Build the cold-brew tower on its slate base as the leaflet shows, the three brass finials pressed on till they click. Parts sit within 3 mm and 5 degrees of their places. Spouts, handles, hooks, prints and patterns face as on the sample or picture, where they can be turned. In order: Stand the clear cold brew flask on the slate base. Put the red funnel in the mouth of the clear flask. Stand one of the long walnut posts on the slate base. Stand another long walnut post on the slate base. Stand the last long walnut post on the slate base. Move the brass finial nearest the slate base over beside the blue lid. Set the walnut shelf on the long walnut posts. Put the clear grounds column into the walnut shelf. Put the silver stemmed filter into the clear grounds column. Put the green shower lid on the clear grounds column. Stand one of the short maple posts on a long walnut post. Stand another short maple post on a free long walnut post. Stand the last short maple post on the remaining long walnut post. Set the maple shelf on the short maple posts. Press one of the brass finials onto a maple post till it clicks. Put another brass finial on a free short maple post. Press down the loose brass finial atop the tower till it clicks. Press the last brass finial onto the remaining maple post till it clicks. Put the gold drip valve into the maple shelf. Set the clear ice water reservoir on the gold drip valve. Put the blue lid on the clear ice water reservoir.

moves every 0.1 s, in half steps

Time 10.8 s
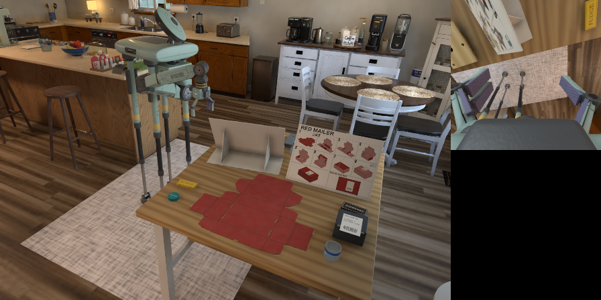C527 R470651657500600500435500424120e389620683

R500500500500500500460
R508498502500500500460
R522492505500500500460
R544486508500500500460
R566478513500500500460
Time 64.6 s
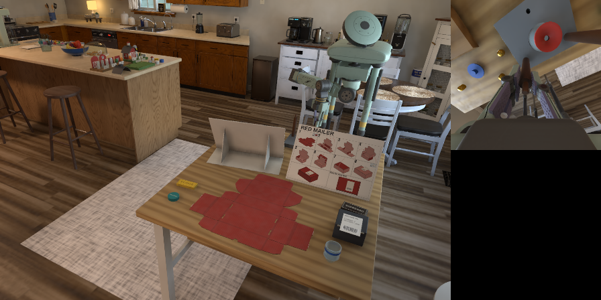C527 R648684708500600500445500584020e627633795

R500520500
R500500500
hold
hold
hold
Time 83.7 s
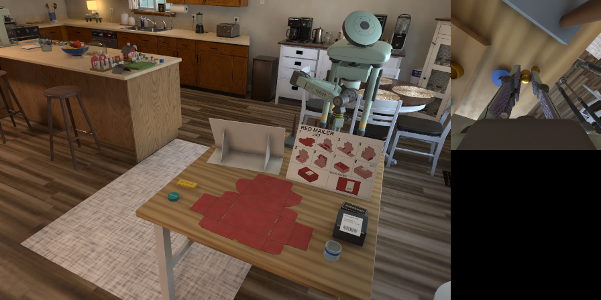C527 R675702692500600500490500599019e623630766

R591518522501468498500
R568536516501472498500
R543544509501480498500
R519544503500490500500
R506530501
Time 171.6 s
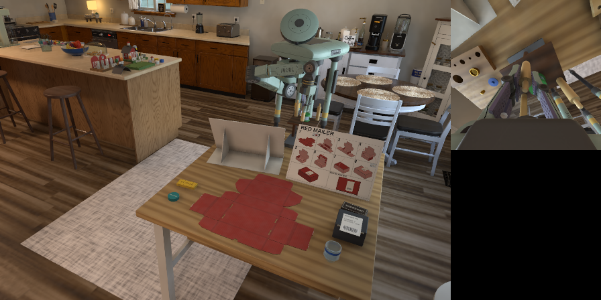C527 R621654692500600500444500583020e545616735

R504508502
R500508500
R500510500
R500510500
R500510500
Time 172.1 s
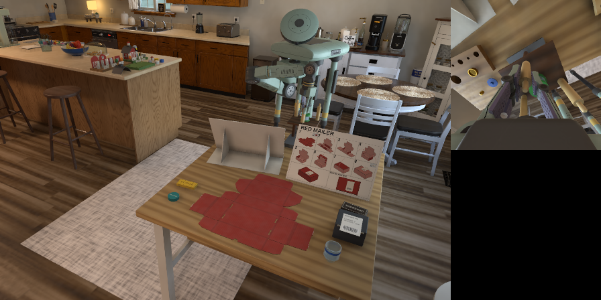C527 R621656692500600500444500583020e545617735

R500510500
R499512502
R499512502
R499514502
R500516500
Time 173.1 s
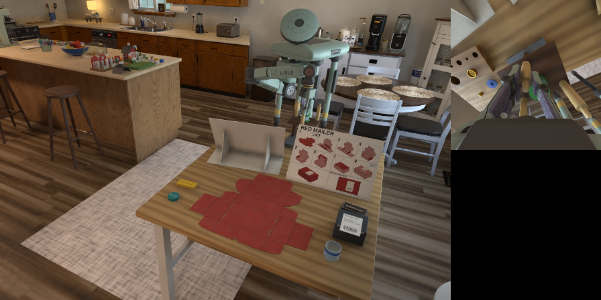C527 R621659692500600499444500583019e544618735

hold
hold
hold
hold
R500500500500500500514
hold
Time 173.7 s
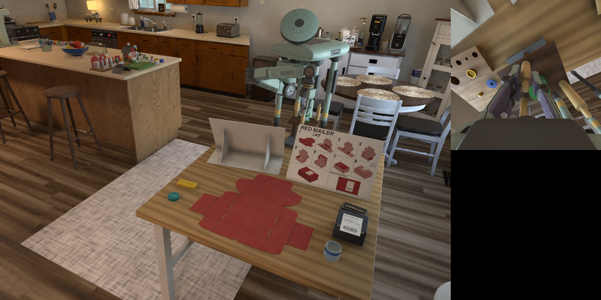C527 R621659692500600499444500583020e544618735

hold
hold
hold
hold
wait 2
R500486500
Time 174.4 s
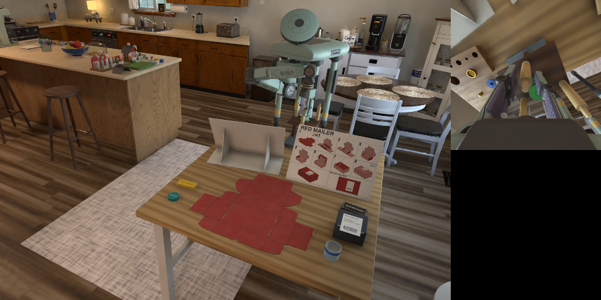C527 R621659692500600500444500583034e544618735

R500468500
R500444500
R499428502500500500540
R488434505500498500540
R475454509500496500540
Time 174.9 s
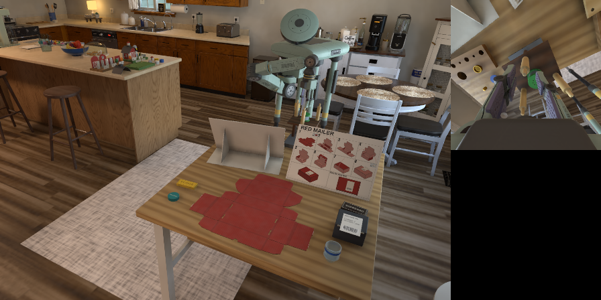C527 R620644693500600499444500583042e546612736

R452488513500494500540
R433518519502492501534
R421544524502488501500e442544548
R419556524500484500500e441532571
R415562527500482500500e443530581
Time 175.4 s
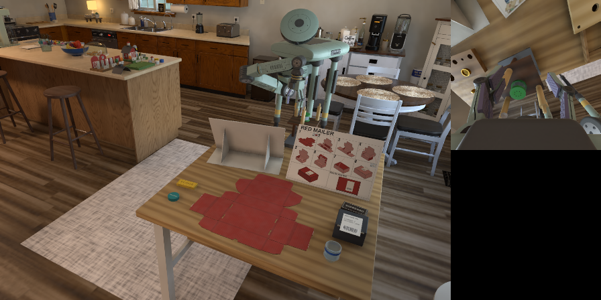C527 R602650698500600500436500577084e534619749

R415562527500482500500e451524587
R419560524502482501500e458528582
R418560526502480501500e465524586
R419560524500480500500e471526584
R418560526499480502500e478518588
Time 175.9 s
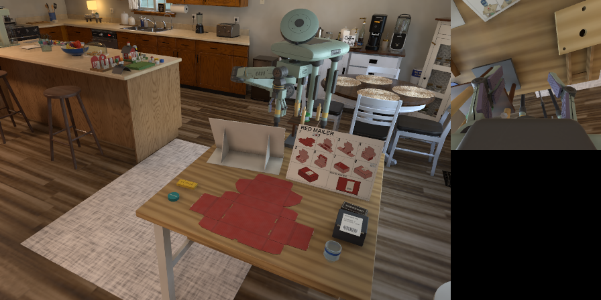C527 R579667705500600500423500564084e523627772

R418560526499480502500e482526584
R419560524500480500500e489526576
R419560524500482500500e495516577
R416560525499482502500
R418564526499484502500
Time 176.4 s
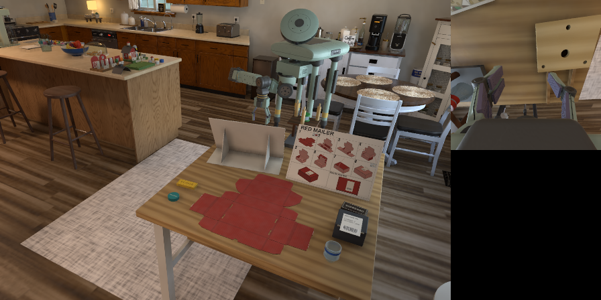C527 R557684712500600500413501549084e520635794

R424568523502486501500
R438572519502488501500
R454572514499490502500
R473562508499494502500
R489546503
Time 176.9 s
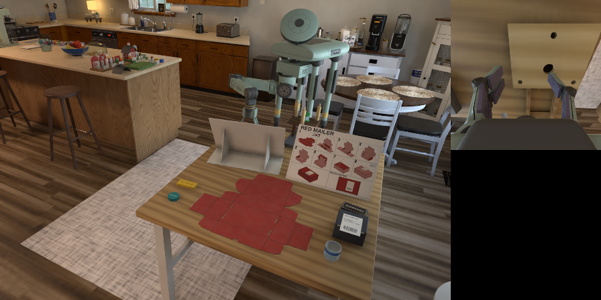C527 R542703717501600500408501539084e519647805

R497526501
R500512500
R500504500
hold
hold
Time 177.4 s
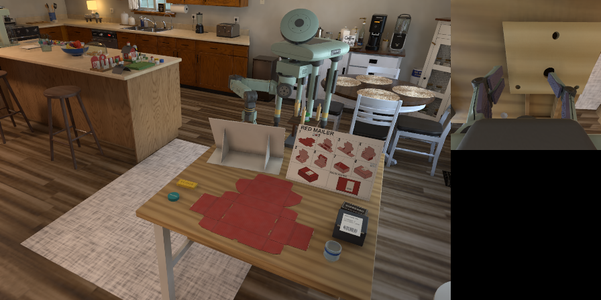C527 R541707717500600500408500539084e519649805

hold
R500506500
R497514501
R497522501
R500524500
R502522501
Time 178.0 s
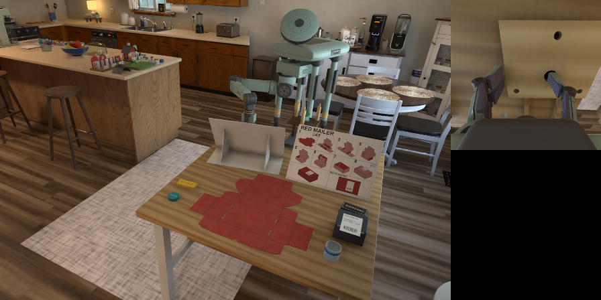C527 R541711717500600500408500539084e519651805

R500516500
R500510500
hold
hold
R500500500500500500484
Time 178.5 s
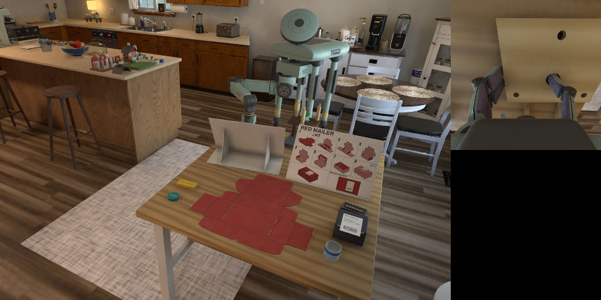C527 R541713717500600500408500539084e519652805

hold
hold
hold
hold
hold
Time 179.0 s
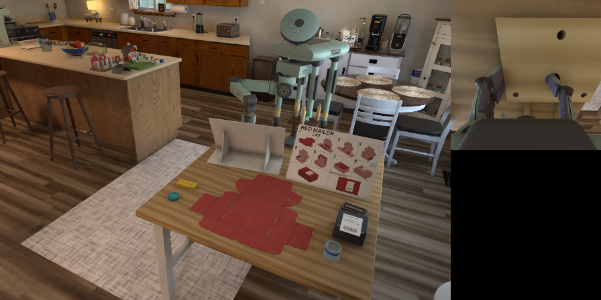C527 R541713717500600500408500540077e519652805

hold
hold
R500484500
R500466500
R505440498
